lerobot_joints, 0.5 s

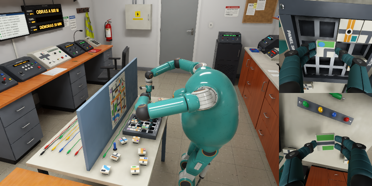R joints 66 71 -67 103 -97 78 -64, 442 -309 88, 1 -1 -100, 35 -94 2, 44, tips 0 -30 145, 12 30 146, -12 30 146. L joints 77 32 -79 98 -105 82 82, 390 24 41, -2 1 -100, 100 0 -2, 49, tips 0 33 145, 12 -32 147, -12 -33 147. Torso joints 486. Base. Camera 85 1243 910, 25 -87 -43, -96 -27 -1
{"right_j1.pos": 65.7, "right_j2.pos": 71.3, "right_j3.pos": -67.3, "right_j4.pos": 103.2, "right_j5.pos": -97.2, "right_j6.pos": 78.5, "right_j7.pos": -63.9, "right_grip.pos": 35, "right_thumb_x.pos": 0.0, "right_thumb_y.pos": -30.5, "right_thumb_z.pos": 145.0, "right_index_x.pos": 11.5, "right_index_y.pos": 30.4, "right_index_z.pos": 146.4, "right_middle_x.pos": -11.5, "right_middle_y.pos": 30.4, "right_middle_z.pos": 146.4, "left_j1.pos": 77.1, "left_j2.pos": 31.9, "left_j3.pos": -78.9, "left_j4.pos": 98.1, "left_j5.pos": -104.5, "left_j6.pos": 81.8, "left_j7.pos": 82.3, "left_grip.pos": 39, "left_thumb_x.pos": 0.0, "left_thumb_y.pos": 33.3, "left_thumb_z.pos": 145.4, "left_index_x.pos": 11.5, "left_index_y.pos": -32.4, "left_index_z.pos": 146.9, "left_middle_x.pos": -11.5, "left_middle_y.pos": -32.5, "left_middle_z.pos": 146.9, "t1.pos": 486.2, "forward.pos": 0.0, "left.pos": 0.0, "turn_left.pos": 0.0}

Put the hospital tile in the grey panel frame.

{"right_j1.pos": 70.9, "right_j2.pos": 53.3, "right_j3.pos": -67.0, "right_j4.pos": 107.3, "right_j5.pos": -101.4, "right_j6.pos": 87.5, "right_j7.pos": -0.5, "right_grip.pos": 23, "right_thumb_x.pos": 0.0, "right_thumb_y.pos": -18.1, "right_thumb_z.pos": 142.5, "right_index_x.pos": 11.5, "right_index_y.pos": 20.5, "right_index_z.pos": 144.3, "right_middle_x.pos": -11.5, "right_middle_y.pos": 20.5, "right_middle_z.pos": 144.2, "left_j1.pos": 77.0, "left_j2.pos": 41.4, "left_j3.pos": -76.1, "left_j4.pos": 107.5, "left_j5.pos": -102.1, "left_j6.pos": 83.8, "left_j7.pos": 86.3, "left_grip.pos": 54, "left_thumb_x.pos": 0.0, "left_thumb_y.pos": 43.3, "left_thumb_z.pos": 145.4, "left_index_x.pos": 11.5, "left_index_y.pos": -42.4, "left_index_z.pos": 146.9, "left_middle_x.pos": -11.5, "left_middle_y.pos": -42.5, "left_middle_z.pos": 146.9, "t1.pos": 486.1, "forward.pos": 0.0, "left.pos": -0.1, "turn_left.pos": 0.0}
